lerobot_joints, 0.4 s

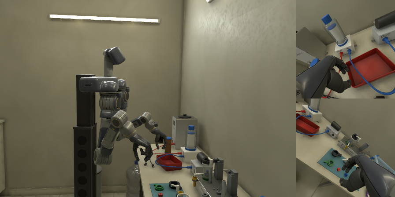R joints 107 13 -43 130 51 -115 -40, 273 -370 193, 0 0 -100, 99 16 0, 23, tips 15 28 124, 24 66 126, 7 66 125, -10 40 66, -21 40 59. L joints -107 -5 72 120 -22 -96 59, 382 99 107, 1 -14 -99, -89 -45 5, 24, tips 15 -27 124, 23 -66 125, 6 -66 125, -10 -40 66, -21 -39 59. Torso joints 594. Base. Camera 327 -1550 622, -2 99 -10, 100 3 2
{"right_j1.pos": 106.7, "right_j2.pos": 13.5, "right_j3.pos": -42.7, "right_j4.pos": 130.1, "right_j5.pos": 50.8, "right_j6.pos": -115.1, "right_j7.pos": -40.2, "right_grip.pos": 24, "right_thumb_x.pos": 15.1, "right_thumb_y.pos": 27.5, "right_thumb_z.pos": 124.1, "right_index_x.pos": 23.7, "right_index_y.pos": 65.8, "right_index_z.pos": 125.6, "right_middle_x.pos": 6.6, "right_middle_y.pos": 65.7, "right_middle_z.pos": 125.0, "right_ring_x.pos": -10.0, "right_ring_y.pos": 40.3, "right_ring_z.pos": 66.1, "right_little_x.pos": -21.1, "right_little_y.pos": 39.5, "right_little_z.pos": 59.3, "left_j1.pos": -107.0, "left_j2.pos": -5.4, "left_j3.pos": 71.6, "left_j4.pos": 120.4, "left_j5.pos": -22.0, "left_j6.pos": -96.0, "left_j7.pos": 59.2, "left_grip.pos": 25, "left_thumb_x.pos": 15.0, "left_thumb_y.pos": -27.3, "left_thumb_z.pos": 124.3, "left_index_x.pos": 23.5, "left_index_y.pos": -65.7, "left_index_z.pos": 125.3, "left_middle_x.pos": 6.1, "left_middle_y.pos": -66.1, "left_middle_z.pos": 125.1, "left_ring_x.pos": -10.0, "left_ring_y.pos": -40.3, "left_ring_z.pos": 66.1, "left_little_x.pos": -21.4, "left_little_y.pos": -38.7, "left_little_z.pos": 59.5, "t1.pos": 594.1, "forward.pos": 0.0, "left.pos": 0.0, "turn_left.pos": 0.0}

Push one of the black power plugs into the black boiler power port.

{"right_j1.pos": 106.7, "right_j2.pos": 13.5, "right_j3.pos": -42.6, "right_j4.pos": 130.2, "right_j5.pos": 50.8, "right_j6.pos": -115.2, "right_j7.pos": -40.2, "right_grip.pos": 24, "right_thumb_x.pos": 15.1, "right_thumb_y.pos": 27.6, "right_thumb_z.pos": 124.1, "right_index_x.pos": 23.7, "right_index_y.pos": 65.9, "right_index_z.pos": 125.6, "right_middle_x.pos": 6.5, "right_middle_y.pos": 65.5, "right_middle_z.pos": 125.0, "right_ring_x.pos": -10.1, "right_ring_y.pos": 40.3, "right_ring_z.pos": 66.2, "right_little_x.pos": -20.8, "right_little_y.pos": 39.5, "right_little_z.pos": 59.3, "left_j1.pos": -104.7, "left_j2.pos": -10.8, "left_j3.pos": 59.4, "left_j4.pos": 121.3, "left_j5.pos": -21.2, "left_j6.pos": -96.5, "left_j7.pos": 70.2, "left_grip.pos": 25, "left_thumb_x.pos": 14.9, "left_thumb_y.pos": -26.9, "left_thumb_z.pos": 124.1, "left_index_x.pos": 23.6, "left_index_y.pos": -66.1, "left_index_z.pos": 125.2, "left_middle_x.pos": 6.1, "left_middle_y.pos": -66.5, "left_middle_z.pos": 125.1, "left_ring_x.pos": -10.2, "left_ring_y.pos": -40.4, "left_ring_z.pos": 65.7, "left_little_x.pos": -20.8, "left_little_y.pos": -39.3, "left_little_z.pos": 58.7, "t1.pos": 594.1, "forward.pos": 0.1, "left.pos": -0.1, "turn_left.pos": 0.0}
